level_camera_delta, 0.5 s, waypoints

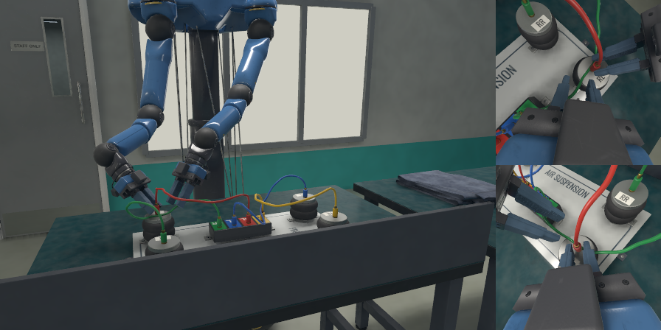R -289 377 996, 68 68 -27, -37 0 -93, 20. L -224 365 1012, -39 78 -48, -79 -1 62, 34. Base. Camera 499, 0 24 97, 100 1 0

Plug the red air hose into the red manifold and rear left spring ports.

R501496501499500499480 L500509501500500500472 B500500500
